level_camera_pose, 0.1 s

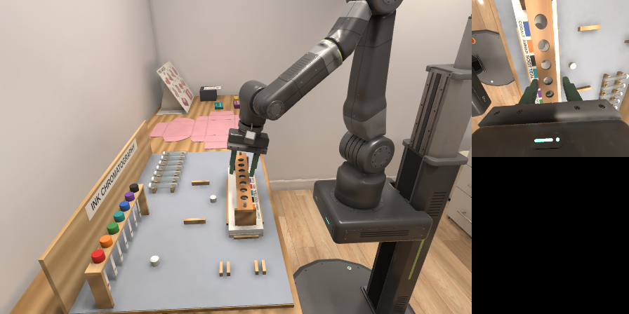R 6 419 728, -19 98 0, -98 -19 -2, 50. Base. Camera 539, -1 46 89, 100 3 0
R501605432481598500402481498050 B500500500

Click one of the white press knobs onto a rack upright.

R497601427483598500402483508044
